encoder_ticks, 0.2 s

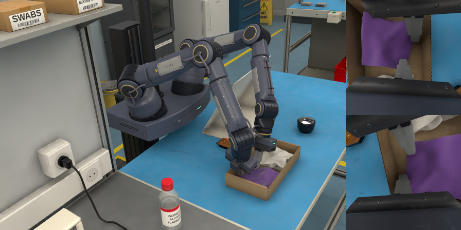R joints -21 73 -43 81 -130 -59 65, 498 -126 20, -20 33 -92, 96 -10 -25, 0. L joints -7 73 15 77 -28 33 -60, 528 -57 22, 1 -34 -94, -100 9 -4, 0. Torso joints 587. Base. Camera 1049 -1115 880, -58 67 -47, 78 62 -8
1807,2880,1562,2972,566,1382,2784,0,1971,2880,2222,2924,1728,2424,1360,0,587,0,0,2048

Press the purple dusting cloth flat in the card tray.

1807,2881,1562,2974,566,1385,2783,0,1973,2879,2221,2925,1727,2424,1359,0,587,0,0,2048
